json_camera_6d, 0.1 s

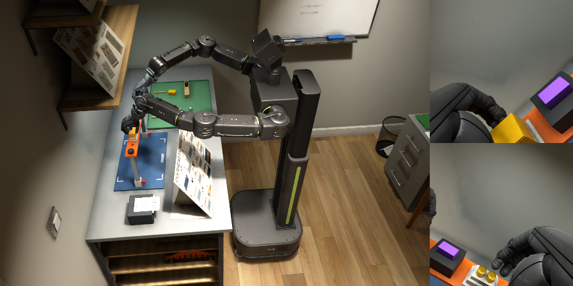R -363 -205 1743, 2 89 46, -100 2 0, 24, tips 13 21 105, 20 57 105, 5 58 105, -8 33 55, -18 33 50. L -393 -54 1674, 5 73 68, 100 -7 0, 24, tips 12 -20 104, 19 -56 105, 6 -56 105, -9 -36 47, -18 -35 42. Base. Camera 1386, -2 -72 -69
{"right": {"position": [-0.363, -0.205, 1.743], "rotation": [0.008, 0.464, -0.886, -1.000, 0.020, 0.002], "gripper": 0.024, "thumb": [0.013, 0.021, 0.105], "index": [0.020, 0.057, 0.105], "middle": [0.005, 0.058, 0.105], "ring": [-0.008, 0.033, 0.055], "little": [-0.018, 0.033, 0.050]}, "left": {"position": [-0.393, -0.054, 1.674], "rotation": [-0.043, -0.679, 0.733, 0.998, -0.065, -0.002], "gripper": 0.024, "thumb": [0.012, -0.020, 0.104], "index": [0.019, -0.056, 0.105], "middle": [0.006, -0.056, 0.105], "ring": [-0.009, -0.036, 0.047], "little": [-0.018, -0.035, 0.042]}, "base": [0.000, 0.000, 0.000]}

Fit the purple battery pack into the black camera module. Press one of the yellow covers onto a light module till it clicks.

{"right": {"position": [-0.364, -0.205, 1.743], "rotation": [0.007, 0.465, -0.885, -1.000, 0.021, 0.002], "gripper": 0.024, "thumb": [0.013, 0.021, 0.105], "index": [0.020, 0.057, 0.105], "middle": [0.005, 0.058, 0.106], "ring": [-0.008, 0.034, 0.055], "little": [-0.017, 0.033, 0.050]}, "left": {"position": [-0.393, -0.046, 1.681], "rotation": [-0.043, -0.678, 0.733, 0.998, -0.068, -0.004], "gripper": 0.009, "thumb": [0.015, -0.040, 0.098], "index": [0.019, -0.045, 0.102], "middle": [0.005, -0.048, 0.102], "ring": [-0.009, -0.036, 0.047], "little": [-0.018, -0.035, 0.043]}, "base": [0.000, 0.000, 0.000]}
